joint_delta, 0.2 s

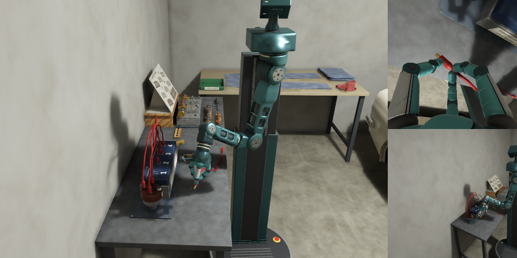R joints 67 8 114 26 -91 129, 259 -347 181, -7 -15 -99, -98 20 4, 17, tips 0 -30 152, 8 5 149, -10 6 149. Torso joints 824. Base. Camera 1525 -385 1069, -90 2 -44, 2 100 -1

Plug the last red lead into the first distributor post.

R469525514392475468499t500504500i480488484m517490489 B500500500
